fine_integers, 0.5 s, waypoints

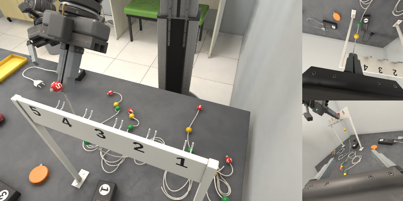R 468 -323 218, 78 57 -25, 54 -82 -17, 110. L 692 -123 328, 65 -14 -75, 22 98 0, 2. Camera 923 97 582, -65 -17 -74, -21 98 -4
46774,-32338,21819,-21063,-4808,-15392,11000,69221,-12335,32761,2693,24026,-965,165

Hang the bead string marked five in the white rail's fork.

46775,-32313,21834,-21062,-4810,-15396,11000,70097,-12479,32828,2779,23930,-1030,0
